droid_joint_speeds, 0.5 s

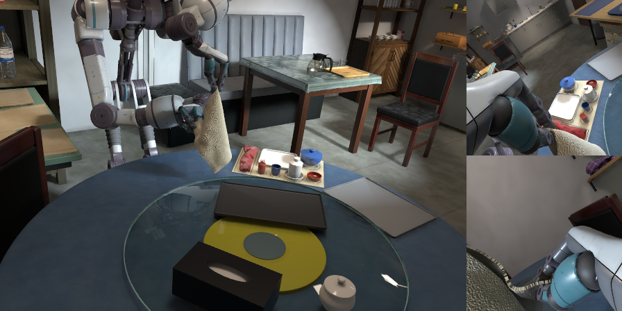R joints 50 2 -57 95 -66 -106 143, 722 35 199, 95 -14 -27, -8 -97 22, 0, tips 22 47 154, 32 65 156, 6 56 152. L joints 139 12 -123 81 99 -107 152, 775 92 376, 3 11 -99, 9 -99 -11, 0, tips 21 -47 154, 32 -63 155, 6 -60 154. Torso joints 483. Base. Camera 2048 -608 794, -76 48 -43, 49 86 9

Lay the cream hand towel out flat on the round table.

[-0.01, 0.16, -0.01, 0.17, 0.07, 0.16, -0.20, 1.00, 0.000, 0.000, 0.000, 0.000, 0.000, 0.000, 0.000, 0.000, 0.000, 0.07, 0.04, -0.05, 0.26, -0.27, 0.16, -0.21, 1.00, 0.000, 0.000, 0.000, 0.000, 0.000, 0.000, 0.000, 0.000, 0.000, 0.001, 0.000, 0.000, 0.000]
